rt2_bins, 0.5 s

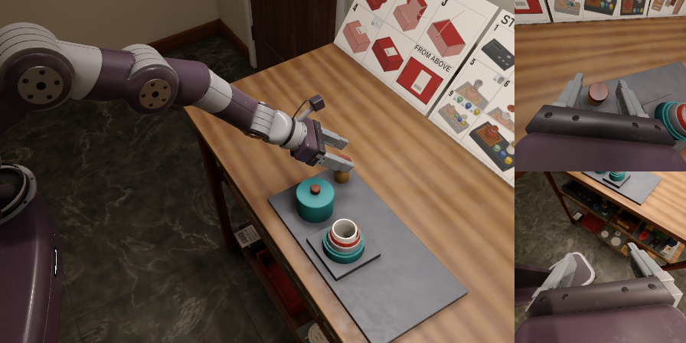R 265 -226 222, 41 60 -69, 88 -47 11, 94. L 686 321 93, 81 -14 -57, -16 -99 1, 61. Camera 419 -311 832, 7 65 -76, 98 -20 -8

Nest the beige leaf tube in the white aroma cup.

0 128 128 128 128 128 128 0 128 128 121 128 128 128 90
